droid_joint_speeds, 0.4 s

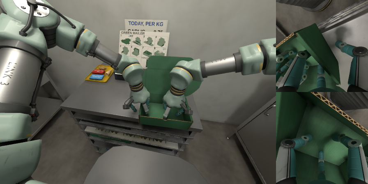R joints 117 19 -125 107 -89 70 142, 460 -79 867, 1 1 -100, -6 100 1, 61, tips 0 -39 146, 33 20 146, -34 16 146. L joints 124 19 -134 112 -73 46 149, 448 53 876, 2 -24 -97, -5 97 -24, 36, tips 0 49 146, 10 -11 149, -10 -10 149. Torso joints 260. Base. Head 11 41. Camera 105 15 1304, 73 15 -66, 20 -98 0

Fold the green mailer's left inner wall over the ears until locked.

[0.00, 0.00, 0.00, 0.00, 0.00, 0.00, 0.00, 0.56, 0.000, 0.000, 0.000, -0.001, -0.005, 0.004, 0.003, 0.005, 0.002, 0.00, 0.00, 0.00, 0.00, 0.00, 0.00, 0.00, 0.71, 0.000, -0.072, -0.025, -0.064, 0.037, -0.067, 0.064, 0.036, -0.068, 0.000, 0.000, 0.000, 0.000, 0.00, 0.00]
